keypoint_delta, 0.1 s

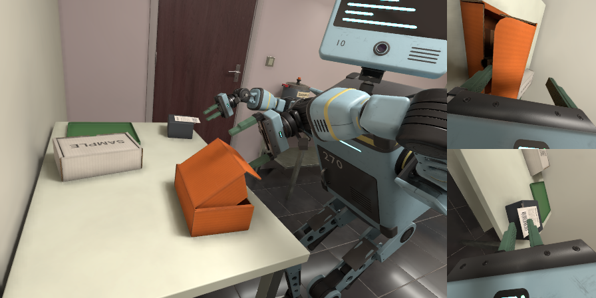R -23 332 1175, -72 47 -51, -50 -86 -10, 24. L 89 255 625, -80 53 -29, -50 -85 -18, 110. Base. Camera 1253, 6 38 92, 99 -16 0

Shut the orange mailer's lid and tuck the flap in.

R500500500 L501497501501508499507504501 B500500500
